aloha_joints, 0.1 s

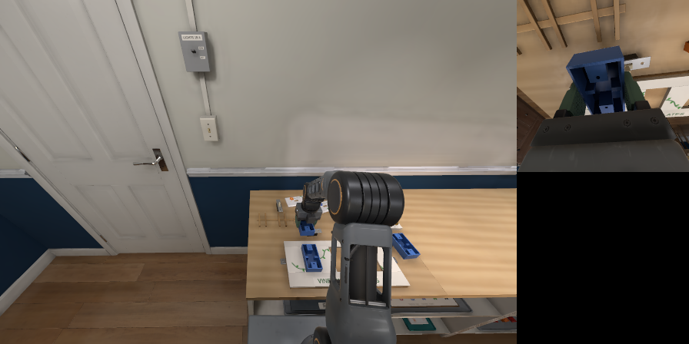R joints 5 31 107 1 41 -9, 504 -38 90, 1 1 -100, 5 -100 -1, 57. Torso joints 488. Base. Camera 27 167 731, 80 0 -60, 1 -100 0
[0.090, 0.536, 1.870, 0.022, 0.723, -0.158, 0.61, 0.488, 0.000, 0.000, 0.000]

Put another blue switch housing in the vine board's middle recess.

[0.189, 0.466, 1.994, 0.009, 0.676, -0.238, 0.50, 0.488, 0.000, 0.000, 0.000]
